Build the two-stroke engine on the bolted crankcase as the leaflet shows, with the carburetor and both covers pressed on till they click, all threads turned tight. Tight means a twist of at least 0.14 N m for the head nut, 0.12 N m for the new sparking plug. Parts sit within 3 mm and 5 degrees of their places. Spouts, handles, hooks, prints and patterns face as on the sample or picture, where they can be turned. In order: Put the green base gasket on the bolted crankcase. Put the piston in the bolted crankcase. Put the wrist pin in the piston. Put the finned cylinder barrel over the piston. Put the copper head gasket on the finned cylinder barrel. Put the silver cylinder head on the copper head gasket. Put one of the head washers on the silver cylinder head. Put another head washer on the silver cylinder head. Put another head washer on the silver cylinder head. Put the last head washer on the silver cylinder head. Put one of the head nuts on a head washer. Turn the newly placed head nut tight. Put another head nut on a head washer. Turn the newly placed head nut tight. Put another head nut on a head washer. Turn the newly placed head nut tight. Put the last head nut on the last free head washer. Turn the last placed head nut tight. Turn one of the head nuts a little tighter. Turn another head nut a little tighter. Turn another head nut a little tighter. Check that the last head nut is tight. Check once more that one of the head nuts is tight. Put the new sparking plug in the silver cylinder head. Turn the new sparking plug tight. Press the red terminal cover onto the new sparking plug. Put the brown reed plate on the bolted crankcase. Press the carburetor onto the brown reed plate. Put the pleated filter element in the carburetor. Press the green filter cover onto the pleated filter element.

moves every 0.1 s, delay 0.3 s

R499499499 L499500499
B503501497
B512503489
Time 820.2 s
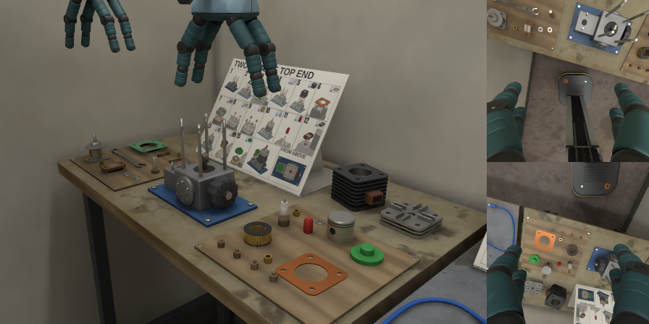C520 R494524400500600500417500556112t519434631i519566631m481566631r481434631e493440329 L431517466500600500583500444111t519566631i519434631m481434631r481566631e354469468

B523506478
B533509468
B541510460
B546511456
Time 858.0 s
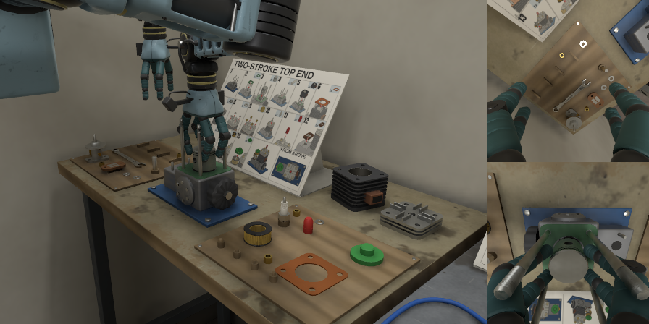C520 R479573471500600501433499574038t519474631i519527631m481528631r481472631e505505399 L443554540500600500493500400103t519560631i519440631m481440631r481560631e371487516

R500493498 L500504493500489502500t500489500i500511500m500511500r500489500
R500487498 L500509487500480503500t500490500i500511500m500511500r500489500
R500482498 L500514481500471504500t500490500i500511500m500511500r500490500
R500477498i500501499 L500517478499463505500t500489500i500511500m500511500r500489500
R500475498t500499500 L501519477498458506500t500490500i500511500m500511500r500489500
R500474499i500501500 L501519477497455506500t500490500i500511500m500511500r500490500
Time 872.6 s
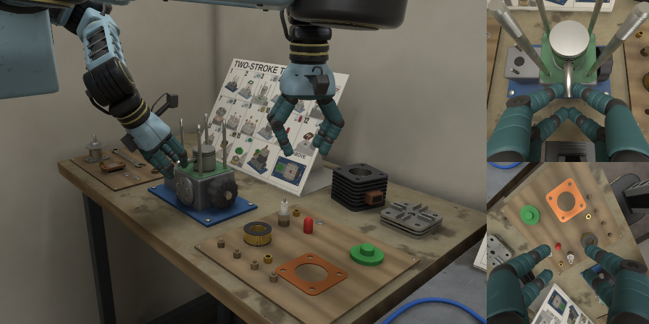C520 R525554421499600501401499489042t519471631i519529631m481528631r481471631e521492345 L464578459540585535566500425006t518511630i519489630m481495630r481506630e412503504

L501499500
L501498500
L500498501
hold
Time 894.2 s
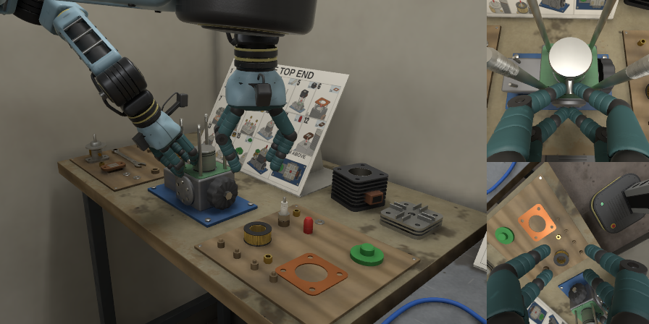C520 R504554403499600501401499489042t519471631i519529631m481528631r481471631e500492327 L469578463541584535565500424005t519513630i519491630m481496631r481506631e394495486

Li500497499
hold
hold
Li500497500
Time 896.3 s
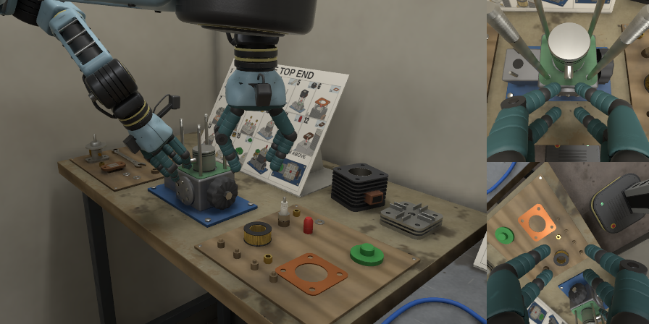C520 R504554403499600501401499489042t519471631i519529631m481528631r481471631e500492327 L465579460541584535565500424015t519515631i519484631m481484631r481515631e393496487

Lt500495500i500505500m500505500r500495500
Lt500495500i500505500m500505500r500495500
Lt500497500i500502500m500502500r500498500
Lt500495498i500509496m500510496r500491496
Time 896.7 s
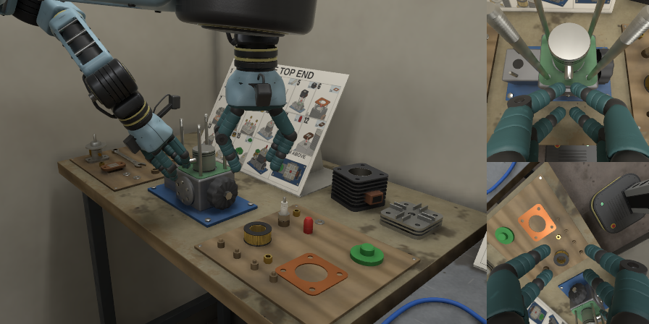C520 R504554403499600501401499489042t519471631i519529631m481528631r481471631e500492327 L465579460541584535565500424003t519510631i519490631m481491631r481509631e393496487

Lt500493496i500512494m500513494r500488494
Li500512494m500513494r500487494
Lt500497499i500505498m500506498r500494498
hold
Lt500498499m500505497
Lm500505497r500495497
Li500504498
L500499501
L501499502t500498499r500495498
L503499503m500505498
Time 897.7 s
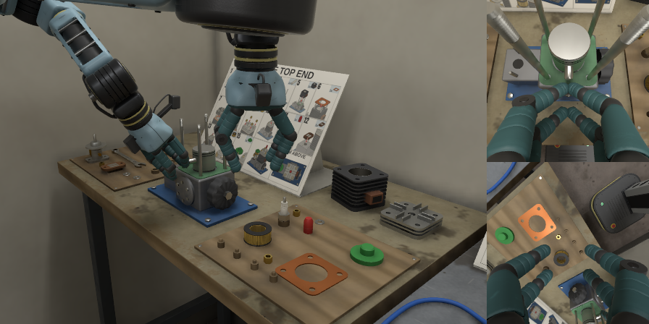C520 R504554403499600501401499489042t519471631i519529631m481528631r481471631e500492327 L465579460541584535565500424000t519506631i519494631m481494631r481506631e393496487

L504500504
L504500505r500495498
L504500505
L504499505t500491496i500515493m500515492r500485492
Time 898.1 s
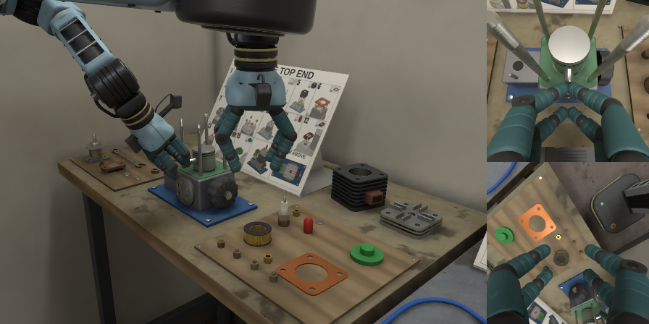C520 R504554403499600501401499489042t519471631i519529631m481528631r481471631e500492327 L466578461541584535565500424000t519507631i519494631m481494631r481506631e394496487

L504499504t500483491i500525485m500526484r500474484
L503499503t500481489i500529481m500530480r500470480
L502500503t500481489
L501500502i500528481
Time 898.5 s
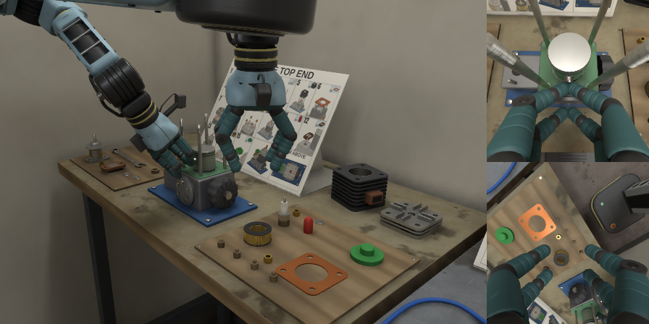C520 R504554403499600501401499489042t519471631i519529631m481528631r481471631e500492327 L468579462541584535565500424000t519506630i519495630m481494631r481506631e394496486

L501500502m500530480
L501499502t500486493i500522487m500523487r500477487
Lt500492496i500513493m500515493r500486493
Lt500490495i500516491m500518491r500482491
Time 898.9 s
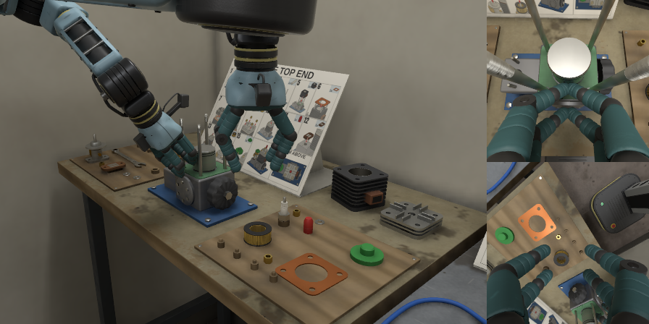C520 R504554403499600501401499489042t519471631i519529631m481528631r481471631e500492327 L469579463541584535565500424000t519505630i519495630m481495630r481505630e394496486

Lt500487494i500519489m500521488r500479488
Lt500485493i500522487m500524486r500476486
Lt500484491i500525484m500526483r500474483
Lt500482490i500527482m500529481r500471481
Lt500481489i500529481m500530480r500470480
L498499500
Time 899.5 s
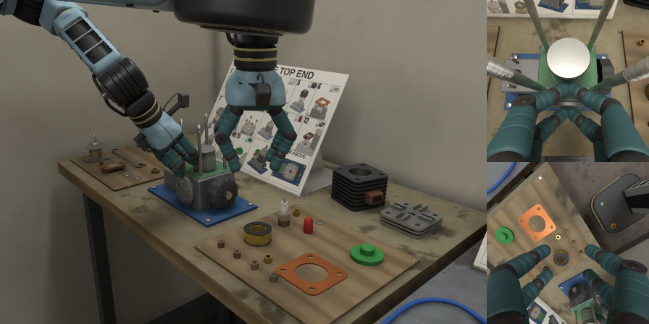C520 R504554403499600501401499489042t519471631i519529631m481528631r481471631e500492327 L469578463541584535565500424000t518505630i519495630m481495631r481505631e394496486

L496498498
L491496495
L487493491
L484486488499500502500
L484478487496500506500e497484504
L487466490491500512500e496474505
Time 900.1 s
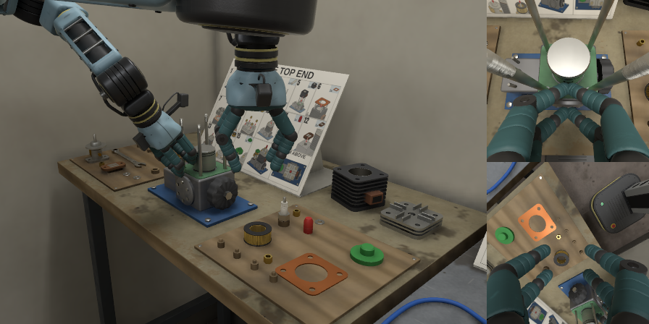C520 R504554404499600501401499489042t519471631i519529631m481528631r481471631e500492327 L469578463541584535565500424000t518505630i519495630m481495631r481505631e394496486

L492454495486499518500e495470506
L499445500482499522500
L504442503479500524500t500487493i500521487m500522486r500478487
L507447505480501522500t500494497i500511494m500513493r500488493
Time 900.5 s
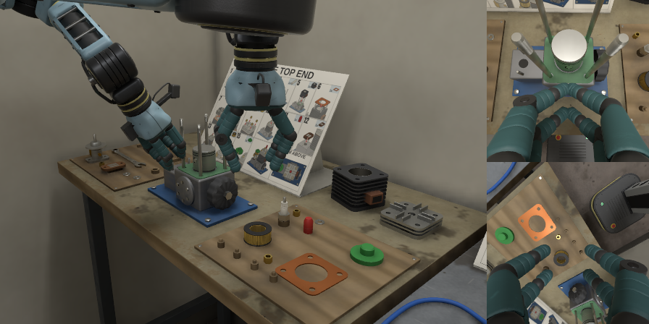C520 R504554403499600501401499489042t519471631i519529631m481528631r481471631e500492327 L464572459536588531565500424000t518505630i519495630m481495631r481505631e392491488

L509455505483501518500t500500499i500502499m500503498r500497498
L507469504489500512500i500502499m500503498r500497498
L504480502493500507500t500500499i500502498m500503498r500497498
hold
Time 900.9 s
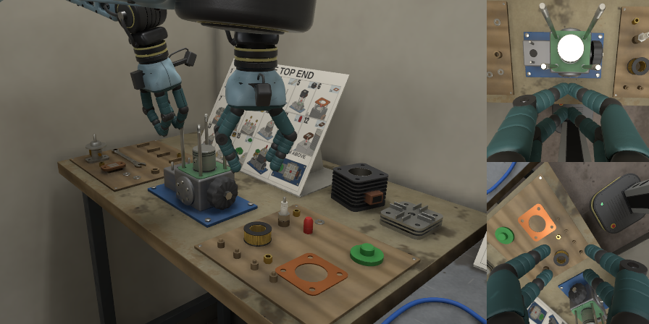C520 R504554403499600501401499489042t519471631i519529631m481528631r481471631e500492327 L464554459511599511566501425000t518506630i519495630m481495631r481505631e392482488

hold
Lt500498500i500502499
hold
Lt500501501i500499501m500499500r500501500
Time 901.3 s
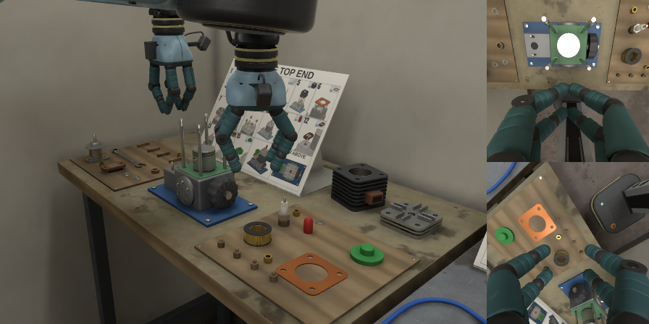C520 R504554403499600501401499489042t519471631i519529631m481528631r481471631e500492327 L466545460500600500565500424000t518508630i519494630m481494631r481506631e394481487

Lt500500501r500501501
Lt500502500i500499500m500499499r500501499 B502499501
Lt500493496i500511494m500512494r500489494 B509495506
Lt500485491i500522486m500523486r500478486 B520490512
Lt500482490i500526482m500527482r500473482 B530486518
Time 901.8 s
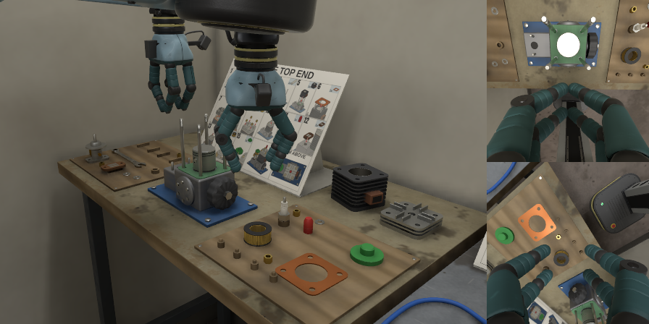C520 R504554403499600501401499489042t519471631i519529631m481528631r481471631e500492327 L466545460500600500565500424000t518508631i519493631m481492631r481507631e394481487

Lt500489494i500517490m500518489r500482489 B538482523
Lt500496498i500508496m500509495r500491495 B544479527
Lt500503501i500498500m500499500r500501500 B547478530
Lm500499500r500501500 B548478530
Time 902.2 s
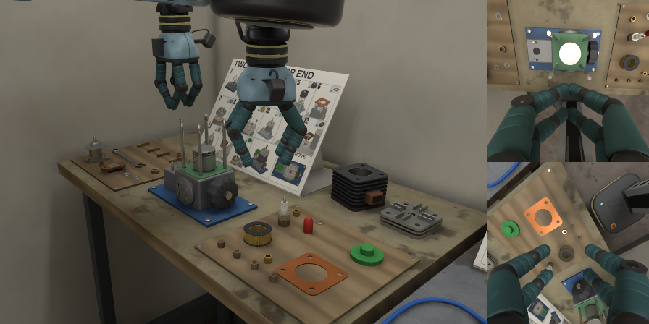C520 R510553409499600501401500485042t519471631i519529631m481528631r481471631e510492333 L470545465500600501568500426000t518506629i519496629m481495629r481505629e399481489

B547478529
Lt500497499i500505498m500505497r500495497 B544479527
Lt500489494i500516491m500516490r500484490 B538482524
Lt500483490i500525484m500525483r500475483 B531485520
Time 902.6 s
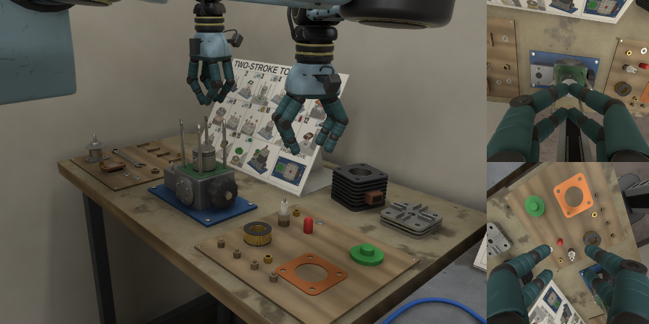C520 R529554427499600500403499477042t519471631i519529631m481528631r481471631e535492351 L485546479500600500574500433000t518508630i519494629m481493630r481507629e410481496

Lt500486492i500520487m500521486r500479486 B522489514
Lt500494497i500511494m500511494r500489494 B511494507
Lt500501500i500501499m500502499r500499499
Lt500504501i500497501m500497501r500503501
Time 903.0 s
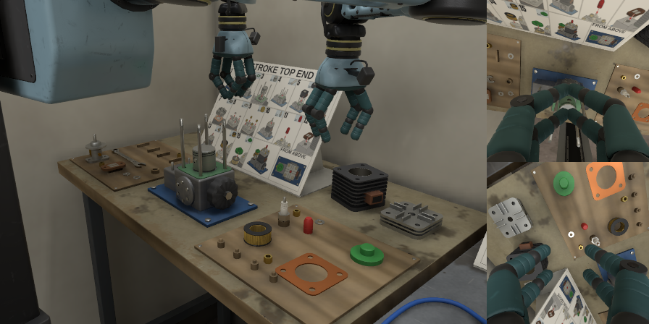C520 R543554443499600500405499470042t519471631i519529631m481528631r481471631e554492367 L495546492500600500579500438000t518506628i519496628m481495628r481505628e419480504

Lt500503501i500497501
hold
Lt500493497i500510495m500511495r500489495
Lt500484492i500521487m500522487r500478487
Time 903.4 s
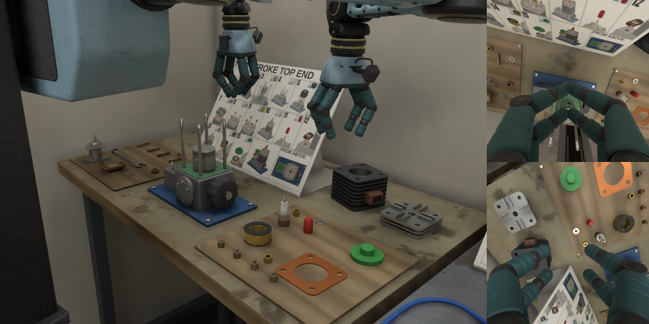C520 R545553445499600501405499468042t519471631i519529631m481528631r481471631e557492370 L496545493500600500579500439000t518509629i519495628m481494628r481507628e420480505

Lt500482491i500524485m500525484r500475484
Lt500490496i500515492m500516491r500484491
Lt500497499i500506498m500507497r500493497
Lt500503502i500496502m500498502r500503502
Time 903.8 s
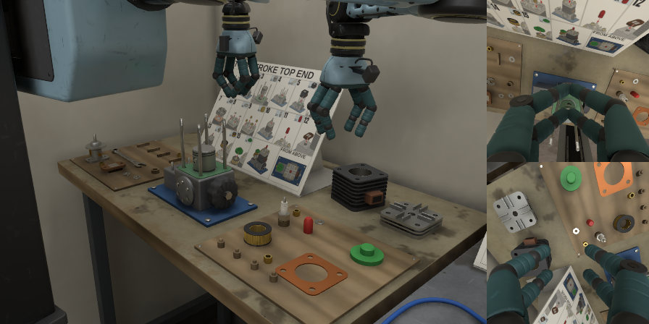C520 R545554446499600500405499468042t519471631i519529631m481528631r481471631e557492370 L496546494500600500580500439000t518507628i519496627m481495628r481506628e421481505

Lt500503501m500497501r500503501
hold
Lt500501500i500499500m500499500
Lt500491496i500512494m500513493r500487494
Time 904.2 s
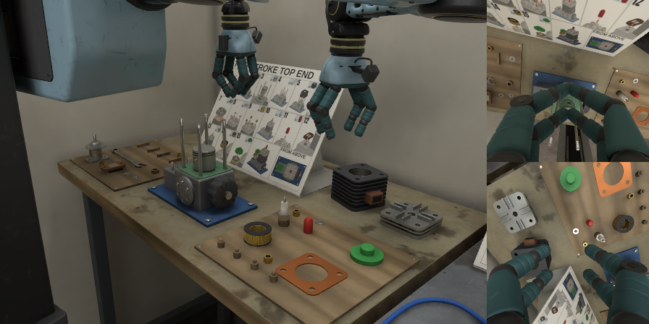C520 R545554446499600501405499468042t519471631i519529631m481528631r481471631e557492370 L496545493500600500580500439000t518508629i519495628m481494629r481507628e420480505

R500501502t500487500i500513500m500513500r500487500 L494499502t500483492i500523486m500524486r500476486
R504505507t500476500i500525500m500525500r500475500 L488498508t500483491i500525484m500525483r500475484
R511513516500499500500t500470500i500531500m500531500r500469500 L478498519t500490495i500516491m500517490r500484491
R518522526500497499500 L465497531t500497499i500506497m500507497r500493497
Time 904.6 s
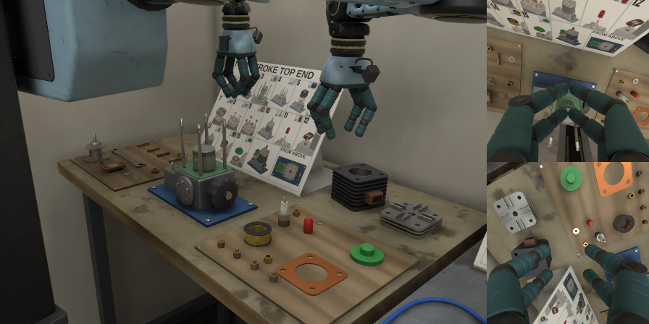C520 R545554446499600500405499468042t519471631i519529631m481528631r481471631e557492370 L496545493500600500580500439000t518508629i519494628m481494629r481507628e420481505

R524530535500496499500 L452496542t500503501i500497501m500498501r500503501
R529535541500495499500 L442494550t500503501i500497501m500498501
R531537543500495499500 L436494554
R531536541501496498500 L434493556t500497499i500504498m500504498r500496498
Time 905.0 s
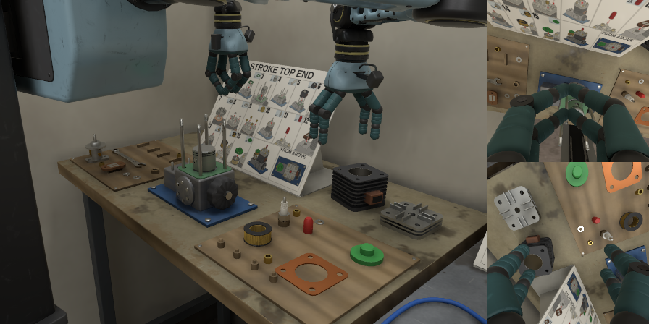C520 R549558450498600500406499467099t519441631i519557632m481556632r481443631e557494375 L490545499500600501580500439000t518507629i519496628m481495628r481506628e414480507

R526531535501497498500 L437494554t500488495i500516492m500516491r500483491
R520523526501498498500 L441494550t500482490i500525484m500525483r500474483e455498495
R512514516 L450495542t500486493i500520488m500520487r500479487e465498494
L463495531500500501500t500493497i500511494m500511494r500489494
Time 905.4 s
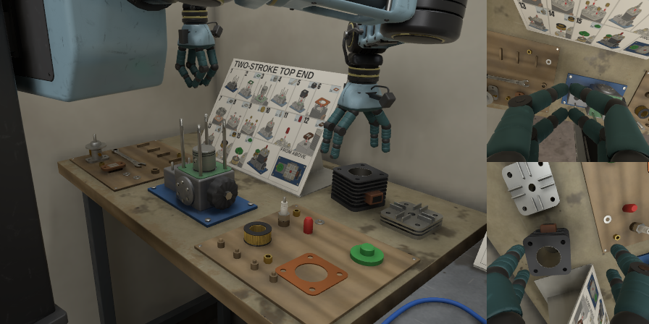C520 R559570465498600499408498462107t519439631i519562631m481561631r481439631e553499390 L469543516501600500580500439000t518509629i519494628m481493629r481508629e393481509

L476497519t500501500i500501499m500501499r500499499
R501500499 Lt500503501i500497501m500497501r500503501
L496499502i500497501r500503501
hold
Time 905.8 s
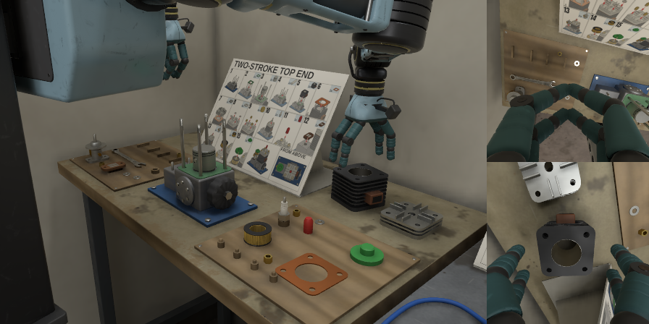C520 R564576472500600499408499460107t519438631i519562631m481561631r481439631e548502400 L452541532501600500579499439000t518506629i519496628m481495628r481505628e379480507

Lt500493497i500510495m500511495r500490495
Lt500485492i500521487m500522487r500478487
Lt500483490i500524484m500525483r500475484
Lt500490495i500515492m500516491r500484491
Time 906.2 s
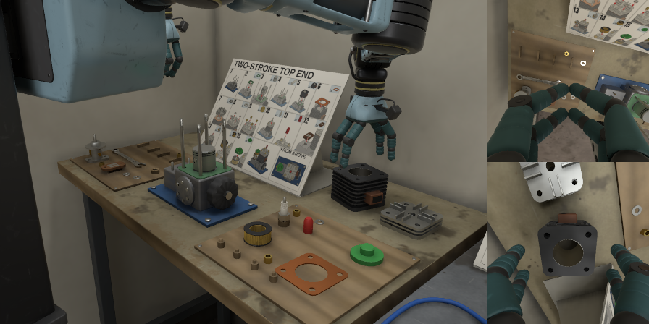C520 R565576473500600500408500460107t519438631i519562631m481561631r481439631e548502400 L449541534500600500579500439000t518509630i519493629m481492629r481508629e377480507

Lt500497499i500506498m500507497r500493497
L501499498t500503502i500497502m500497502r500503502
Lt500503501i500497501m500497501
Lt500502501i500497501r500502501
Lt500497499i500504498m500504498r500496498
Lt500488495i500516492m500517491r500484491
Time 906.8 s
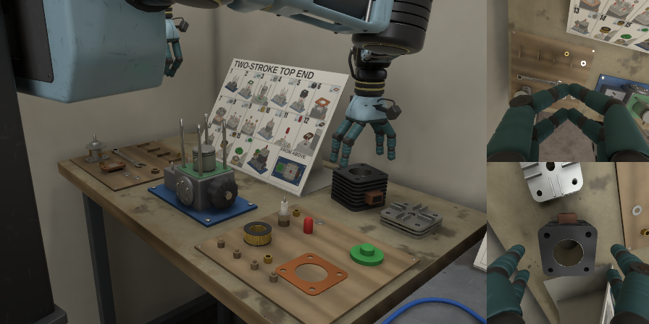C520 R565576473500600500408500460107t519438631i519562631m481561631r481439631e548502400 L449541534500600500579500439000t518508629i519495628m481494628r481507628e377480507

Lt500482490i500526484m500526483r500474483
Lt500487493i500520489m500520488r500480488
Lt500494497i500510495m500511495r500489495
Lt500501500i500499500m500501500r500499500
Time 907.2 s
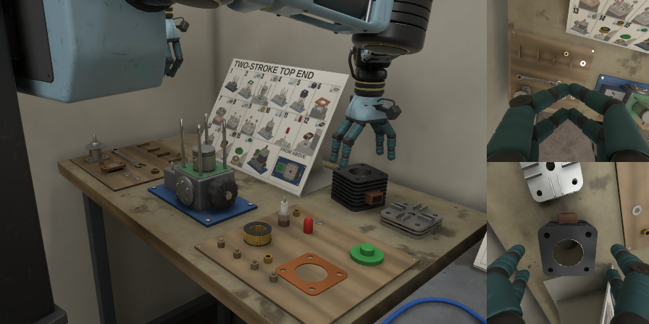C520 R564576473500600500408500460107t519438631i519562631m481561631r481439631e548502400 L449541534500600500579500439000t518506629i519496628m481495628r481506628e377480507

Lt500503501i500497501m500497501r500502501
Li500497501r500502501
hold
Lt500492497i500511495m500512494r500488494
R499500499 Lt500484492i500522487m500523486r500477486
R499503500500499500500 Lt500483490i500524484m500525483r500475483
R498508500 Lt500489494i500517490m500518489r500482489
R498514500 Lt500496498i500507496m500509496r500491496
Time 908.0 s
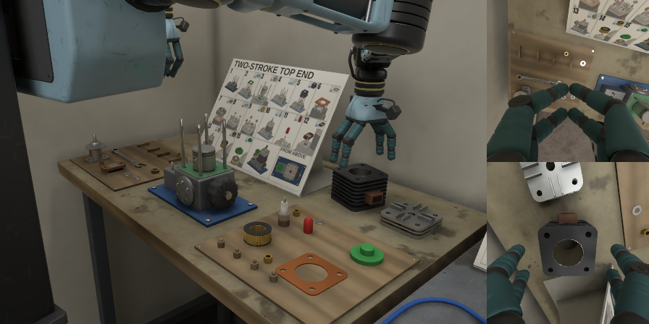C520 R565576473500600500408500460107t519438631i519562631m481561631r481439631e548502400 L449541534500600500579500439000t518508629i519494628m481494628r481507629e377480507

R498520500 Lt500503501i500498501m500499501r500501501
R499524500 Lt500503501i500496501m500497501r500503501
R499523499
R499519499 Lt500499500i500501500m500502499r500499499
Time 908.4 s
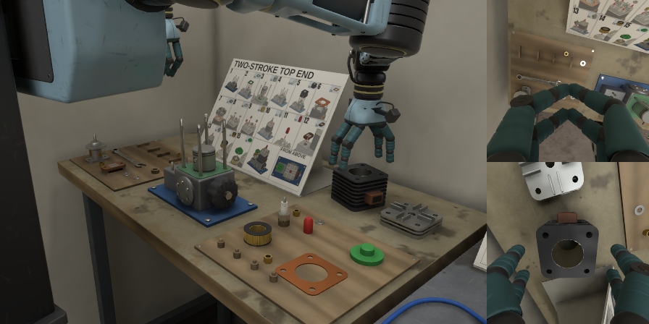C520 R564579473500600500409500460107t519438631i519562631m481561631r481439631e547504401 L449541534500600500579500439000t518507629i519496628m481495628r481506628e377480507

R499513498 Lt500491496i500513493m500515492r500486492
R500508499 Lt500483491i500524485m500525484r500475484
R500505498 Lm500523486r500477486
Lt500492496i500512493m500513493r500486493
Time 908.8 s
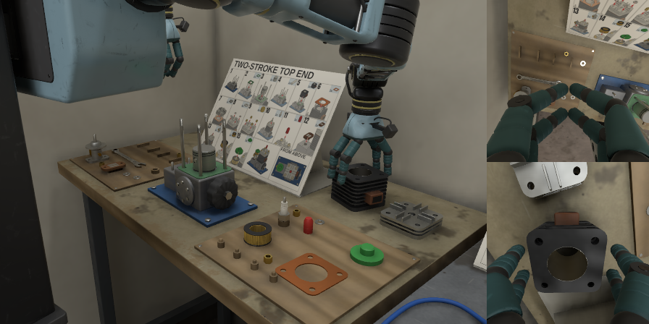C520 R564587473500600499409500460107t519438631i519562631m481561631r481439631e545507403 L449541534500600500579500439000t518509629i519493629m481492629r481508629e377480507

Lt500499500i500502499m500504499r500496499
R499499499 Lt500503502i500496502m500497502r500502502
Lt500503502m500497501r500502501
Lt500502501
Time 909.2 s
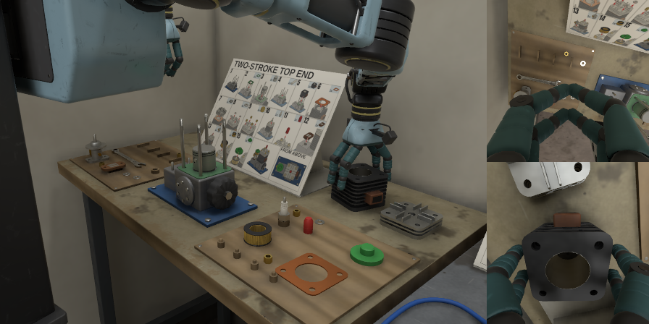C520 R564589473500600500409500460107t519438631i519562631m481561631r481439631e544508404 L449541534500600500579500439000t518507628i519496627m481495628r481506628e377480507

Lt500495497i500508496m500508495r500492495
Lt500486493i500519489m500520488r500480488
Lt500483490i500525484m500525483r500475483
Lt500489494i500516490m500517490r500483490
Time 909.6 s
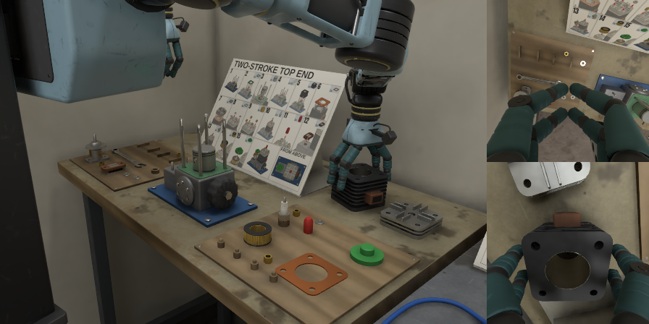C520 R564589473500600500409500460107t519438631i519562631m481561631r481439631e544508404 L449541534500600500579500439000t518510630i519493629m481492629r481508629e377480507

Lt500496499i500506497m500507497r500493497
Lt500503502i500496502m500497502r500503502
Lt500503502
Rt500506500i500495500m500495500r500506500 Lt500502501i500497501r500502501
Lt500496498i500505497m500505497r500495497
Rt500506500i500495500m500495500 Lt500488494i500517491m500517490r500483490
Rt500505500i500495500m500495500r500505500 Lt500482490i500525484m500525483r500475483
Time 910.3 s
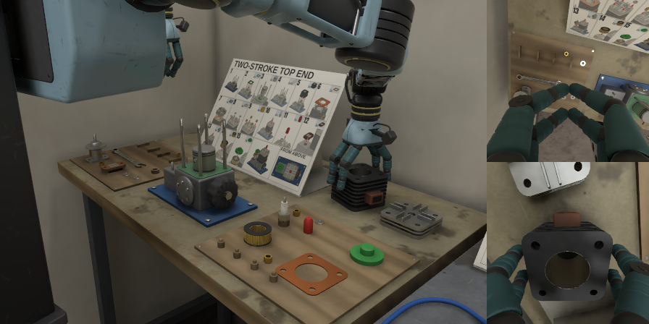C520 R564589473500600500409500460107t519438631i519562631m481561631r481439631e544508404 L449541534500600500579500439000t518509630i519494629m481493629r481508629e377480507

Rt500506500i500495500m500495500r500505500 Lt500487493i500519489m500519488r500481488
Rt500503500i500495500m500495500r500505500 Lt500494497i500509495m500510495r500490495
Rt499500500i500495500m500501500r500505500 Lt500501500i500500501m500500501r500500501
Rt500508501i500490501m500489501r500511501 Lt500503501i500496502m500496502r500504502
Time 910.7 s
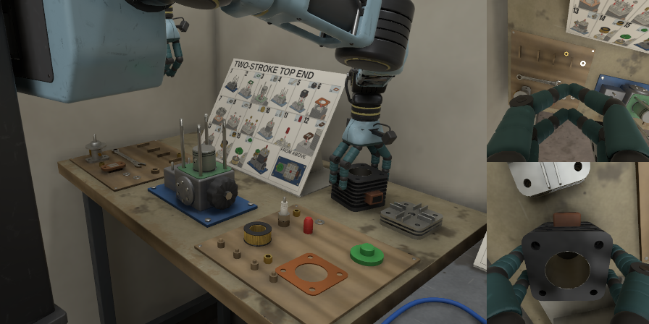C520 R564589473500600500409500460094t519446631i519556631m481555631r481445631e544508404 L449541534500600500579500439000t518507629i519496627m481495627r481506627e377480507

Rt500520500i500474500m500472500r500527500 Lr500503501
Rt500530498i500458496m500456495r500543495
Rt500531498i500456495m500455494r500544494 Lt500492497i500511494m500512494r500488494
Rt500530498 Lt500484492i500522486m500523486r500477486
Lt500483491i500524484m500525484r500475484
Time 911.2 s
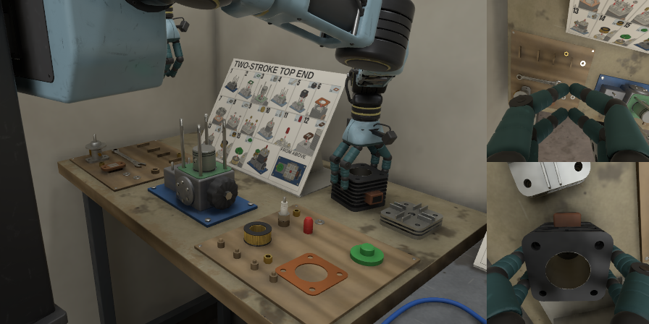C520 R564589473500600500409500460087t519449631i519552631m481552631r481449631e544508404 L449541534500600500579500439000t518509630i519493629m481492629r481509629e377480507

Lt500491495i500514492m500515491r500485492
Lt500498499i500505498m500506498r500495498
Lt500503502i500496502m500497502r500503502
Lt500503501m500497501
hold
Lt500495498i500507497m500507497r500493497
Lt500487494i500519490m500520489r500481489
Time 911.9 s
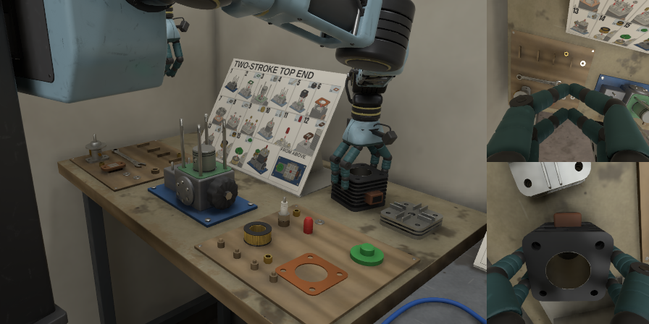C520 R564589473500600500409500459086t519450631i519551631m481552631r481450631e544508404 L449541534500600500579500439000t518508629i519495628m481494629r481507628e377480507

Lt500482490i500525483m500526483r500474483
Lt500488493i500518488m500519488r500481488
Lt500495498i500508495m500510495r500490495
Lt500502501i500498500m500499500r500499500
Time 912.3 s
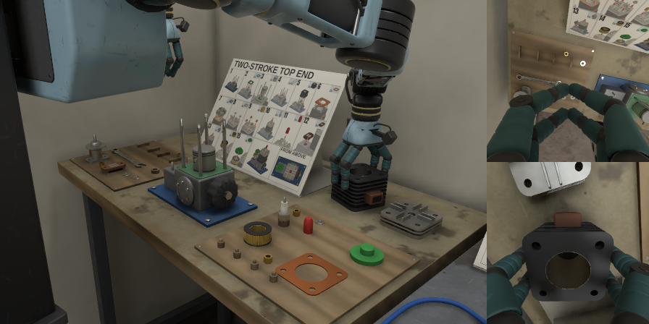C520 R564589473500600500409500459086t519450631i519551631m481551631r481450631e544508404 L449541534500600500579500439000t518507629i519496628m481495628r481506628e377480507

Lt500503501i500496501m500497501r500502501
Lt500503501i500497501r500502501
Lt500501501i500500501m500501500r500500499
Lt500491496i500512494m500513493r500487493
Lt500483491i500523486m500524485r500476485
